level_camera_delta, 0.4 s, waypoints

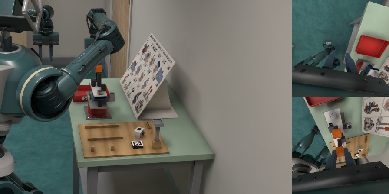R -148 709 1837, 8 97 -23, 98 -3 22, 23. L -396 743 1979, 0 100 -1, 98 1 21, 32. Base. Camera 930, 3 41 91, 100 -7 0

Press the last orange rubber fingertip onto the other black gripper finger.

R500509500500500500477 L501500500 B500500500
